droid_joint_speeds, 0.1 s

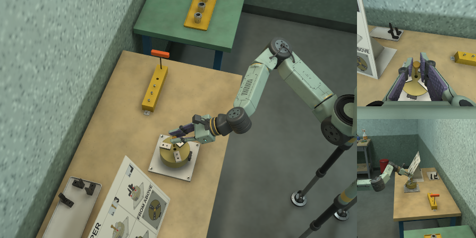R joints 39 103 -80 121 -129 73 77, 793 212 166, 82 21 -53, 25 -97 0, 16. Torso joints 619. Base. Camera 604 863 1351, 14 -52 -84, -96 -29 1

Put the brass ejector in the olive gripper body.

[-0.01, -0.07, -0.10, 0.04, -0.08, -0.01, 0.04, 0.92, 0.000, 0.000, 0.000, 0.00]
